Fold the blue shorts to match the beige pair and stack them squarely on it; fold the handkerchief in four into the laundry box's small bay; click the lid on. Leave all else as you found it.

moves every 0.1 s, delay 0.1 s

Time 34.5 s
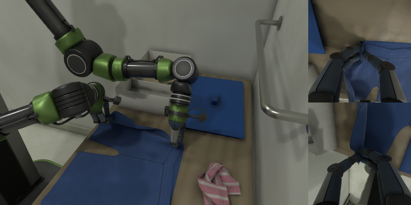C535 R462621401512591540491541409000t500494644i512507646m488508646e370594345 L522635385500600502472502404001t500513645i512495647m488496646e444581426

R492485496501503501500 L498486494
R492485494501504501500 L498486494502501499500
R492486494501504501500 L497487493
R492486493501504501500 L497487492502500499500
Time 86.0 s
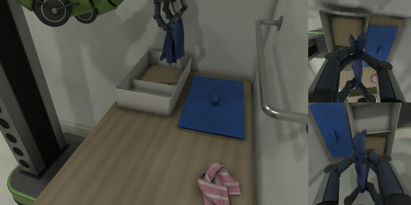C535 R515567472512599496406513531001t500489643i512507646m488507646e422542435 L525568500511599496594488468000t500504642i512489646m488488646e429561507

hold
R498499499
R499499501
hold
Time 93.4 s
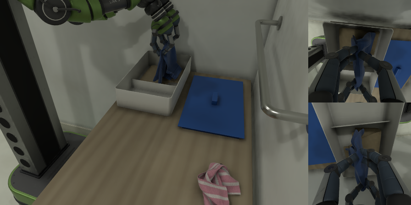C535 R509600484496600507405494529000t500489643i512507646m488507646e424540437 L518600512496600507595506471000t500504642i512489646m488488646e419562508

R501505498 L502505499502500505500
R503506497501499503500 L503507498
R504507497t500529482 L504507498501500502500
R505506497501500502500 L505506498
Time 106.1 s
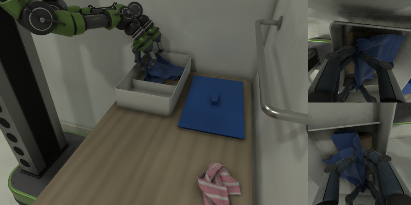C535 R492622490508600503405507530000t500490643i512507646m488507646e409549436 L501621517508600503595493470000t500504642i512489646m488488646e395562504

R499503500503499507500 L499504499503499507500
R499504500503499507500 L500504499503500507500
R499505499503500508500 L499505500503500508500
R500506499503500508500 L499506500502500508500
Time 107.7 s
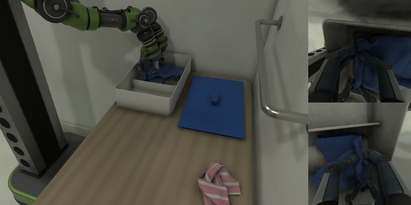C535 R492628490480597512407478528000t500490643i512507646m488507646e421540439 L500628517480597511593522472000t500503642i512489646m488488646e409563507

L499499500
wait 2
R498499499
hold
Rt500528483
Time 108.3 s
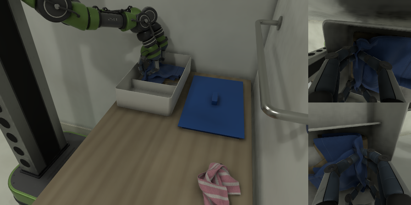C535 R492628490480597512407478528000t500490643i512507646m488507646e422540439 L500628517480597511593523472000t500503642i512489646m488488646e409563507

Rt500521488i500481489m500481489 Lt500483489i500519490m500520490
R500499499t500506498i500497497m500497497 Lt500500499i500506497m500507497
Rt500493503i500509500m500510500 L500500499t500514503i500494500m500496500
Rt500490503i500511500m500511500 L500500499501499500500t500516504i500492500m500494500
R500499499t500489503i500511500m500511500 L500499499t500516504i500491501m500493500
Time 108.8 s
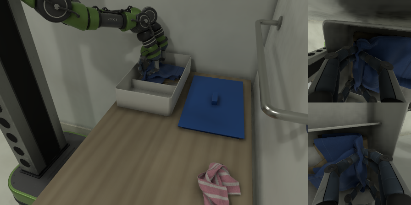C535 R492628490480597512407477528008t500487644i512512646m488512646e422540439 L501629517480597511593523472007t500511643i512487646m488486646e410563507

Rt500492501i500506500m500506500 L500498499t500508502i500495501m500496500
R500498499t500498500i500502500m500502500 Lt500502500i500499500
R500497499500499500500i500499500m500499500 L501497499t500498500
R500494499t500504499i500498500m500498500 L500495499
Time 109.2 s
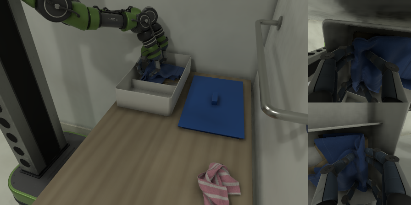C535 R492628490480597512407477528024t500479646i512520646m488520646e422540439 L501628517480597512593523473023t500521646i512481647m488481646e410563507

R500492499t500509497i500494498m500494498 L500492499t500495498i500504499m500503499
R500489499t500514495i500490497m500490497 L500489499t500499500i500501500m500501500
R500488499t500510497i500492498m500492498 L500488499
R500487499t500493503i500504502m500504502 L501486499t500502501
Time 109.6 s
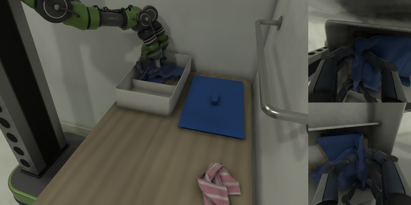C535 R493626490480597512406477527007t500489642i512513645m488513644e421541438 L501626517480597512593523473019t500518645i512483646m488482646e410563507

R500487498t500489504i500507502m500507502 L501486499i500499500
R501485498t500488503i500507502m500508502 L501485499
R502484498t500496501i500503501m500503501 L501485498
R502483498 L502484497
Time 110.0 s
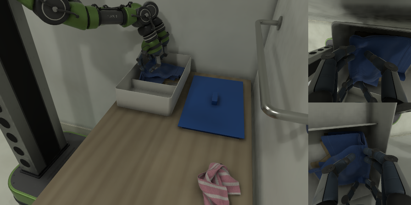C535 R493621489480597512406477527023t500479646i512519647m488519647e420542437 L502621517480597512593523473021t500519646i512482646m488482646e410563507

R503482498t500502500m500499500 L503482497
R503481497 L504481497
R504481497 L503481497
R502486497 L502486498
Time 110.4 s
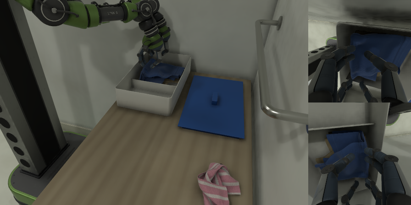C535 R495615489480597512406477527022t500480646i512519647m488519647e420542437 L503615516480597512593523473021t500520646i512482646m488482646e412563507

hold
hold
hold
hold
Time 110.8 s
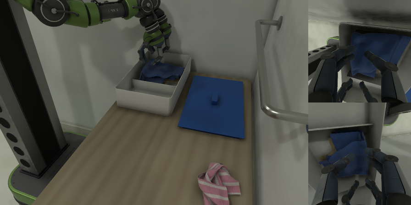C535 R495613488480597512406477527022t500480646i512519647m488519647e420542436 L504613516480597512593523473021t500520646i512482646m488482646e413563507

hold
hold
R499499500
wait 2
R500502500500500501500t500506500i500494500m500494500 L500501499t500495500i500504500m500504500
R501505499500501502500 L501504499500500501500
R501508499501501502500t500506500i500494500m500494500 L501507499500500502500t500495500i500504500m500504500
R501509499501500503500t500505500i500494500m500494500 L501509499501500503500t500495500i500504500m500505500
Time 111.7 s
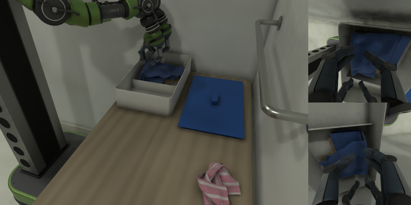C535 R496614488478597512407476527012t500485646i512515647m488514647e422541437 L504614516479597512593523473014t500516646i512485646m488485646e414563507

R500510500501500503500t500509496i500492497m500493497 L500510499501500503500t500495500i500504500
R499510500501500503500t500502500i500497500m500497500 L500510500501500503500i500504500m500504500
R499510500501500503500i500499500 L499511500501499503500t500497498i500502499m500502499
R498511500501500503500m500501501 L498511500501499503500t500490495i500507497m500507497
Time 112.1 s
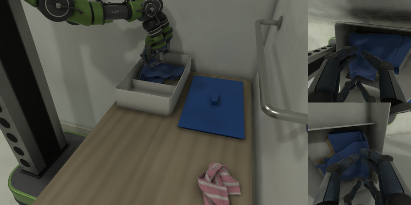C535 R496618488475596513408472527001t500491645i512509646m488509646e425538438 L505617516475596513592527473005t500511646i512489646m488489646e416562508

R497511500501500503500 L496511500501500503500t500498499i500501500m500501500
R494511501501500503500 L495511501501500503500t500494498i500504499m500504499
R492510501501500503500 L493510501501500503500t500491496i500507497m500507497
R492509501501500502500 L492510502501500503500t500489495i500509496m500509496
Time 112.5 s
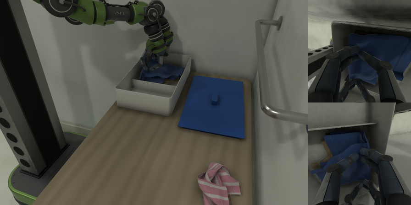C535 R495622489471595514409468527003t500489646i512509647m488509647e427536440 L504622516471595514591531474000t500504643i512492645m488493645e417562508

R491509502501500502500 L491509502t500507503i500497502m500497502
R491509502501500502500 L491509502501500502500
R491509502 L491509502
R492508502501500501500 L492508502
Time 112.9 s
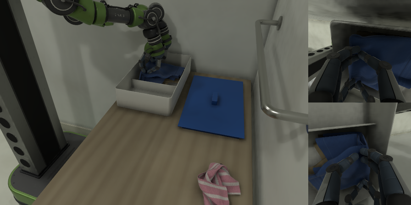C535 R493625490468594515410465527003t500489646i512509647m488509647e428535441 L501625517469594515590534474000t500508644i512492646m488492646e416562508

R492508501 L493508502500500501500
R493508501 L494508501
R494508501 L495508501
R496507501 L495507501
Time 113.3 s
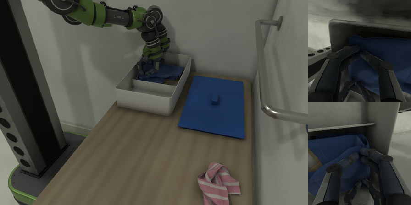C535 R490629490468593515410465526003t500489646i512509647m488509647e428534441 L499628518467593515590535474002t500510645i512491646m488491647e415563508

R497504500 L497505500
L498502500
R498500499
hold
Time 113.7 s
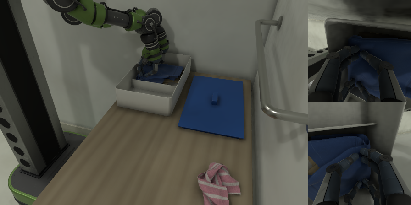C535 R490630490468593515410465526003t500489646i512509647m488509647e428534442 L498630518467593515590535474002t500510645i512491646m488491647e415563508

Lt500501501
Rt500500499
R498500500 L499500500
L499501500
R499501500 L499502500
L499502499
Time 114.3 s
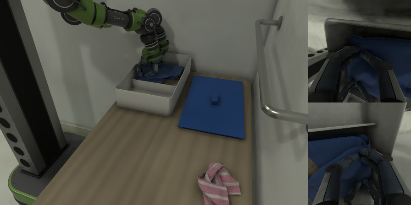C535 R490631491468593515410465526003t500490645i512509647m488509647e429533442 L498631518467593515590535474003t500511646i512491646m488491647e415563508

R499501499t500500501
hold
L498501500
R498500499 Lt500501499
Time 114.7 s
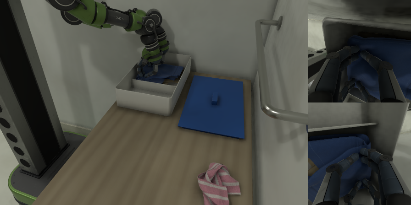C535 R490631491468593515410465526002t500490645i512509647m488509647e429532442 L498631518467593515590535474002t500510646i512491646m488491647e415563508

R498501499
hold
R499501499 L499501500
Lt500500501
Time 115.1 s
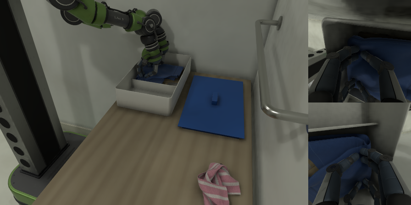C535 R490632491468593515410465526002t500490645i512509647m488509647e430532443 L498631518467593515590535474003t500511645i512491646m488491647e415563508

Lt500499500i500502499m500502499
R498501499t500498501 L499501499t500495498i500505498m500506498
Lt500492496i500508497m500508497
Rt500497501 Lt500494497i500505498m500506498
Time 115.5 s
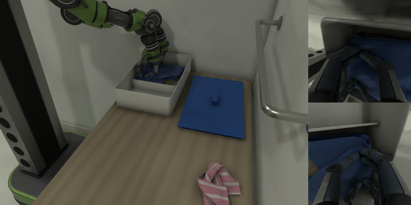C535 R490632491468593515410465526001t500491645i512509647m488509647e430531443 L498632518467593515590535474000t500507643i512494645m488495645e415563508

L499500500t500497499m500503499
Lt500500501i500500501m500501500
Rt500496501 Lt500502501i500499501
Lt500502501m500500501
hold
Rt500492502i500503500m500503500 L500499500t500503501i500499500m500499500
R499494499t500482501i500512500m500512500 L500492499500500499500t500506502i500495501m500496500
R500486498t500476501i500515500m500515500 L501484499t500513503i500487502m500488501
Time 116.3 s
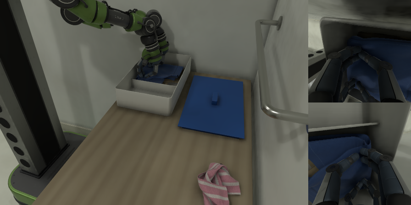C535 R490632491468593515410465526004t500489645i512510647m488510646e430531443 L498632518467593515590535474000t500507643i512495645m488495646e415563508

R501478496499499498500t500476500i500515500 L502477497500500498500t500517502i500482501m500482501
R502473494499499497500t500483499 L504473496500500497500t500514501
R503471493499500495500t500493499i500503500 L505471494499500495500i500491500m500490500
R505470492499500494500t500506500 L507470493499500494500t500504500
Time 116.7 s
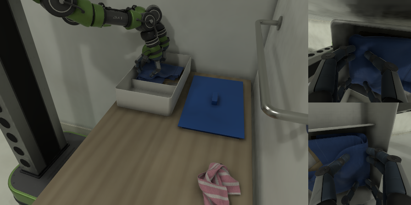C535 R491625489470594514409467526044t500464645i512526647m488524647e424539438 L500624517470594515591533474028t500523646i512478647m488479647e414563507

R507471490498500494500t500510501i500499500 L508471491498501493500
R509472489497500494500t500509501 L509472490498501493500
R510475489498501494500t500505500 L510475489498501494500
R510479490498501495500 L510478489498500495500
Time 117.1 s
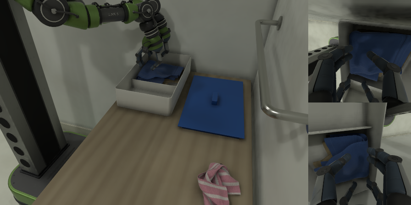C535 R494615486477597512407474527035t500473646i512525647m488524647e420543435 L503615514478597513593525473033t500526646i512476647m488476647e413563507

R507485492499500496500 L507485491
R504492496499500498500 L503492495499500498500
R500497498
hold
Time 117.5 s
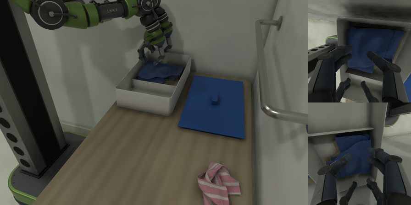C535 R497610484481598511406479528034t500474645i512525647m488524647e419544434 L506610512482598511594521472033t500526646i512476647m488476647e413563507

hold
R500497493499502499500 L498497497499502499500t500503500i500497500m500497500
R500494486498504497500 L498495495498503498500t500510500i500489500m500490500
R501492479497505496500 L498492492498505498500i500490500
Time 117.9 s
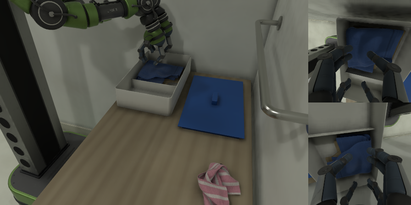C535 R497609482483598510407480530034t500474645i512525647m488524647e419545433 L506609511483598511593520470039t500529646i512473647m488473647e413563507

R500491477497506496500 L499491491497506497500
R501490475497507496500 L498490489497507497500
R501489473496508495500 L498491488496507497500
R503489470496508495500 L498490487496508497500
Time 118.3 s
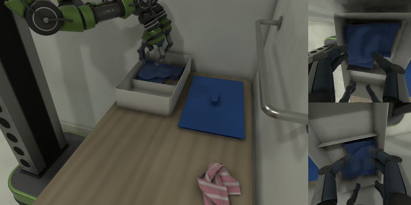C535 R498606474488599508408486538034t500474645i512525647m488524647e415548430 L506606508487599508592515463052t500535646i512466647m488466647e411563507

R503490468495508495500 L498491486496509496500
R503491467495509494500 L498491485496509496500
R503492465495509494500 L498492483495509496500
R504494463496510493500 L497492482495510495500
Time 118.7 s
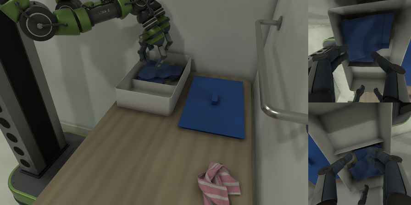C535 R500603463496600503412495548034t500474645i512525647m488524647e412551425 L506604502492600505588509452053t500535646i512466647m488466647e409563507

R505496461496511494500 L497494480496512494500
R505498460497511494500 L496495478497514493500
R505499458498512494500 L497496476497515492500
R505500457499512494500 L497496474498516491500
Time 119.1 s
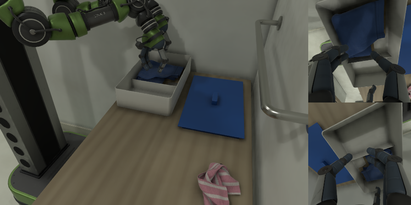C535 R503602449504600500419503559034t500474645i512525647m488524647e409554421 L505602495501600501579500439053t500535646i512466647m488466647e406563507

R506500456499512494500 L496497473498516491500
R506500454499512493500 L495497471498516491500
R507499454499513493500 L495496469497517490500
R507499453500513493500 L495497468497517490500
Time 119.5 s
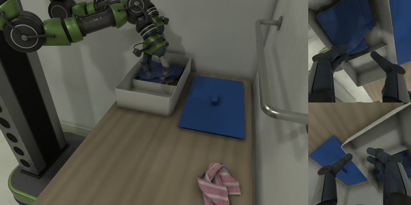C535 R506603433511599498430509570034t500474645i512525647m488524647e407556415 L505601485512599498565491425053t500535646i512466647m488466647e402563508

R508499453500513493500 L495497467497517490500
R508500453499513493500 L496498467498517490500
R508500453499513493500 L495498467498517490500
R509500454499513494500 L495499468498517490500
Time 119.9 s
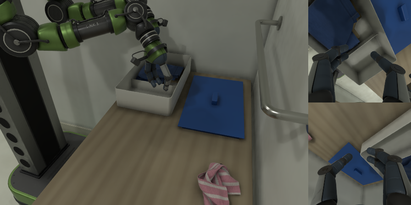C535 R510603417519598496443514581034t500474645i512525647m488524647e406556411 L504600473523597492546482413053t500535646i512466647m488466647e399562509

R509500455500513494500 L495499468497517491500
R510499456500513493500 L496499469498518491500
R510499457501513493500 L496499469499518490500
R510500458502513494500 L497499470500518490500
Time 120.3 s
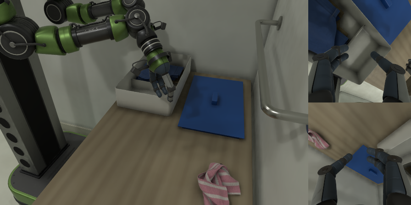C535 R514603401525596493457517589034t500474645i512525647m488524647e407556408 L503600462531594485525477406053t500535646i512466647m488466647e398562509

R510502459502514494500 L496500471501517490500
R511503460502514494500 L496500472501517491500
R511503461502513494500 L496500473501517491500
R512503463503512494500 L497499474501516491500
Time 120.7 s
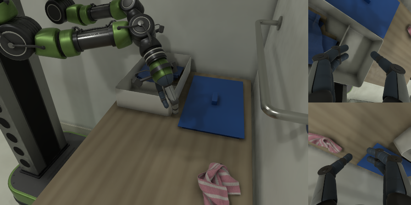C535 R519604387531595492473517595034t500474645i512525647m488524647e410555404 L503600452538590479502477403053t500535646i512466647m488466647e400562510

R511504465503512494500 L497500475501516492500
R510504467503512495500 L497499476501515492500
R510503469502511495500 L497499477501514492500
R510504471502510495500 L497500478501513493500
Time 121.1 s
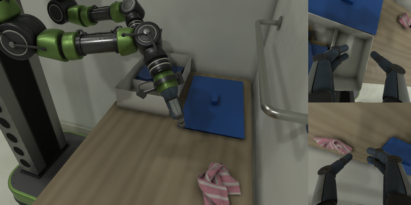C535 R523605375535593491488514598034t500474645i512525647m488524647e415553401 L502600443543586474482479404053t500535646i512466647m488466647e402563509

R510504472502509495500 L497500480501512494500
R509504474502509496500 L497500481501512494500
R508503476502508497500 L497499483501511494500
R508503479501508497500 L497499484501510494500
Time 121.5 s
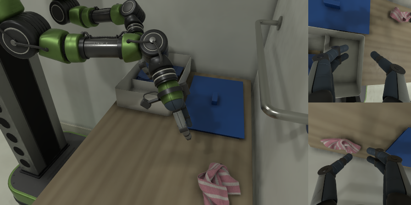C535 R527607366539592489499512599034t500474645i512525647m488524647e419550398 L502600436545584469467483407053t500535646i512466647m488466647e405563508

R507502482501507497500 L498499486501508495500
R504501488 L498500491500506497500
hold
hold
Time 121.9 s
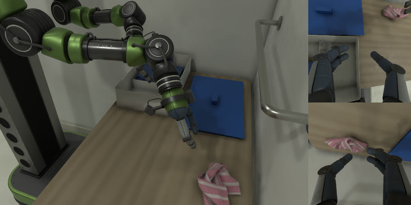C535 R529608361540591488506511599034t500474645i512525647m488524647e422548396 L502600432546582466459485410053t500535646i512466647m488466647e407563508

L499499500
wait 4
L500499501
hold
hold
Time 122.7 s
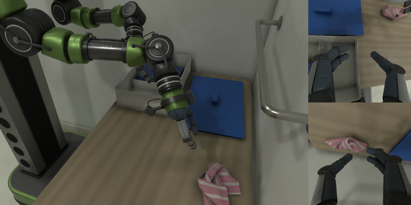C535 R529608361540591488506511599034t500474645i512525647m488524647e422548396 L502600432546582465459485410053t500535646i512466647m488466647e407563508

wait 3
Re501502500 Le501503499
R499498500e501505500 Le502506499
Re501509500 Le502509499
Re500511500 Le502512499
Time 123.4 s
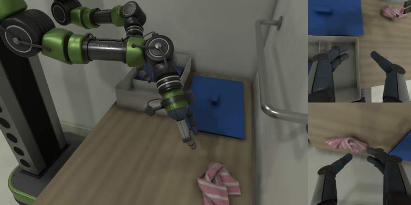C535 R529608361540591488506511599034t500474645i512525647m488524647e422550396 L502600433546582465459485410053t500535646i512466647m488466647e407564507

R499499500e500514500 Le503514499
Re501516500 L499498500e503516498
Re501518500 Le504518498
Re501520500 Le504520498
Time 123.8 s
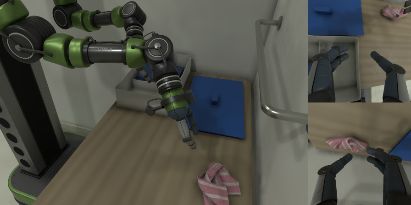C535 R529608361540591488506511599034t500474645i512525647m488524647e422556396 L502600433546582465459485410053t500535646i512466647m488466647e407570507

Re501521500 Le505522497
Re502523500 Le506524497
Re503524500 Le507525496
Re503524500 Le507526496
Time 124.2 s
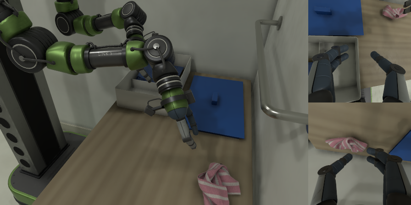C535 R529608361540591488506511599034t500474645i512525647m488524647e422564396 L502600432546582465459485410053t500535646i512466647m488466647e409578506

Re504523499 Le508526496
Re504523499 Le509525495
Re505523499 Le510525495
Re505522499 Le510525494
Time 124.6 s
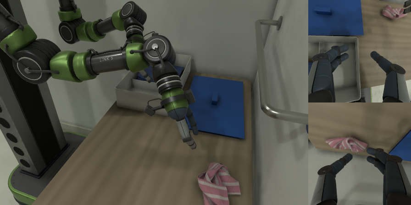C535 R529608361540591488506511599034t500474645i512525647m488524647e423572396 L502600432546582465459485410053t500535646i512466647m488466647e411587505

Re506522499 Le510525494
Re506522499 Le511525494
Re507522499 Le512525493
Re507521499 Le513525493
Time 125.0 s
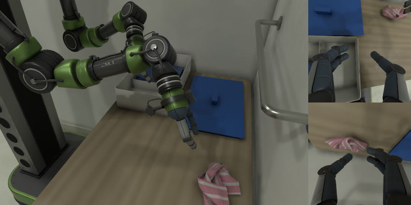C535 R529608361540591488506511599034t500474645i512525647m488524647e424580396 L502600433546582465459485410053t500535646i512466647m488466647e415596503

Re508521499 Le513524493
Re508520499 Le514524492
Re508520499 Le514524492
Re507517499 Le513521493
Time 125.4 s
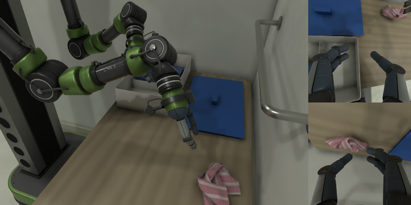C535 R529608361540591488506511599034t500474645i512525647m488524647e427588395 L502600433546582465459485410053t500535646i512466647m488466647e419604501

Re507514499 L499500500e511517494
Re506511499 Le510513495
R499500500e505509499 Le508511496
Re504507499
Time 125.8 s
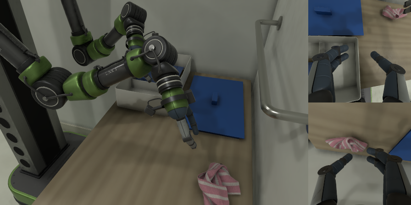C535 R529607361540591488506511599034t500474645i512525647m488524647e429592395 L502600432546582465459485410053t500535646i512466647m488466647e422610499

L499500501
R499500501
hold
L499500500
